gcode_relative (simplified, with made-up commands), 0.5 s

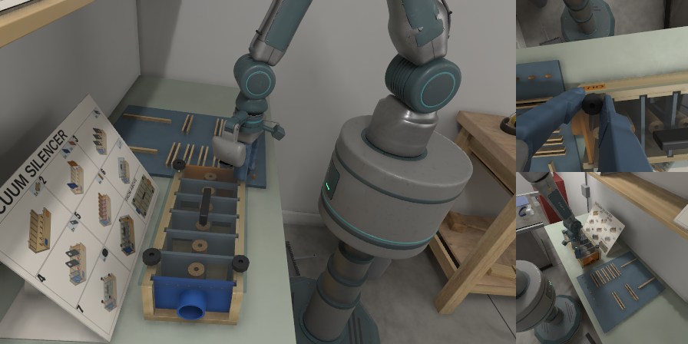R 409 149 126, -1 0 -100, 27 96 0, 29. Base. Camera 353 820 621, 2 -81 -58, -98 -12 14

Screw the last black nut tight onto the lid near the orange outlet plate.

G91 G1 X9.2 Y-11.5 Z-0.1 A0.1 B-0.2 C-61.6 S20.0
